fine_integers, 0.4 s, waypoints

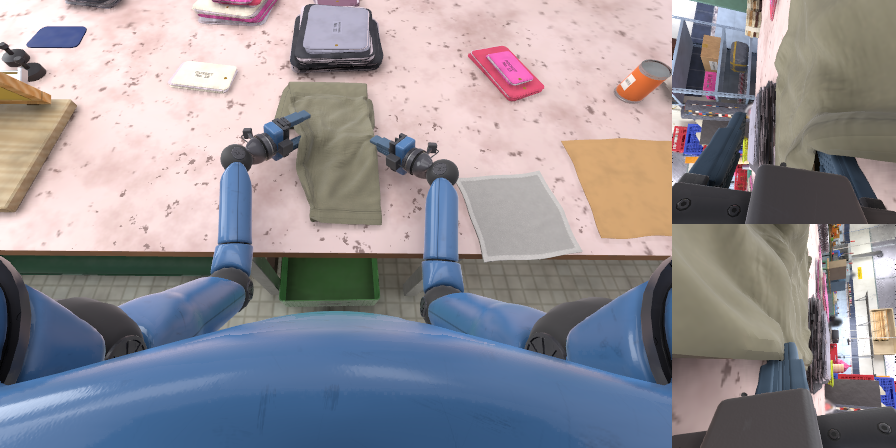R 656 -117 61, 71 65 -26, 19 18 96, 3. L 689 94 85, 70 -69 -21, -15 15 -98, 70. Base. Head 0 64. Camera 92 0 680, 43 0 -90, 0 -100 0
65559,-11684,6147,8685,19882,15115,279,68867,9386,8464,-8237,19645,-15814,7045,0,0,0,0,11207

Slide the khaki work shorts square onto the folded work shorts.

65555,-11691,6152,8689,19886,15111,0,69158,9048,8478,-8599,20306,-15095,7044,11,-1,0,0,11204
